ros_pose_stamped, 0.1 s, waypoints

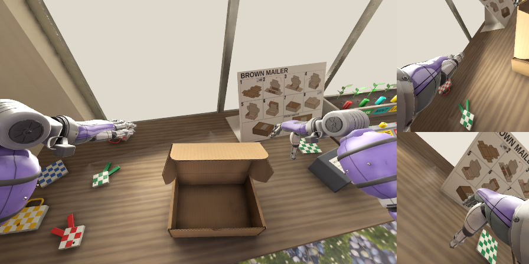R 554 -328 70, 0 0 -100, 95 32 0, 96, tips 15 -11 123, 21 102 125, 4 106 125, -13 106 122. L 453 248 162, 0 0 -100, -93 37 -1, 30, tips 56 -104 75, 26 -144 96, 4 -153 102, -17 -145 98. Base. Head -1 45. Camera 165 0 530, 71 -1 -71, -1 -100 0
right_pose: {position: {x: 0.5537, y: -0.3276, z: 0.0695}, orientation: {x: 0.584, y: 0.811, z: -0.001, w: 0.000}}
right_gripper: {position: 0.0960}
right_thumb: {thumb_x: 0.0150, thumb_y: -0.0115, thumb_z: 0.1232}
right_index: {index_x: 0.0212, index_y: 0.1020, index_z: 0.1254}
right_middle: {middle_x: 0.0040, middle_y: 0.1056, middle_z: 0.1252}
right_ring: {ring_x: -0.0128, ring_y: 0.1061, ring_z: 0.1220}
left_pose: {position: {x: 0.4532, y: 0.2485, z: 0.1619}, orientation: {x: -0.560, y: 0.829, z: -0.002, w: 0.002}}
left_gripper: {position: 0.0297}
left_thumb: {thumb_x: 0.0556, thumb_y: -0.1039, thumb_z: 0.0746}
left_index: {index_x: 0.0264, index_y: -0.1438, index_z: 0.0964}
left_middle: {middle_x: 0.0041, middle_y: -0.1533, middle_z: 0.1023}
left_ring: {ring_x: -0.0172, ring_y: -0.1448, ring_z: 0.0976}
base: {forward: 0.0000, left: 0.0000, turn_left: 0.000}
head: {pan: -0.010, tilt: 0.784}

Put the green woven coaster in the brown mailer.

right_pose: {position: {x: 0.5520, y: -0.3278, z: 0.0708}, orientation: {x: 0.580, y: 0.814, z: 0.000, w: 0.000}}
right_thumb: {thumb_x: 0.0150, thumb_y: -0.0111, thumb_z: 0.1235}
right_index: {index_x: 0.0214, index_y: 0.1051, index_z: 0.1243}
right_middle: {middle_x: 0.0041, middle_y: 0.1058, middle_z: 0.1252}
right_ring: {ring_x: -0.0127, ring_y: 0.1058, ring_z: 0.1220}
left_pose: {position: {x: 0.4511, y: 0.2473, z: 0.1626}, orientation: {x: -0.560, y: 0.829, z: -0.002, w: 0.003}}
left_gripper: {position: 0.0295}
left_index: {index_x: 0.0261, index_y: -0.1435, index_z: 0.0969}
left_middle: {middle_x: 0.0042, middle_y: -0.1533, middle_z: 0.1023}
left_ring: {ring_x: -0.0172, ring_y: -0.1439, ring_z: 0.0984}
base: {forward: 0.0347, left: 0.0120, turn_left: -0.005}
head: {pan: 0.001, tilt: 0.783}
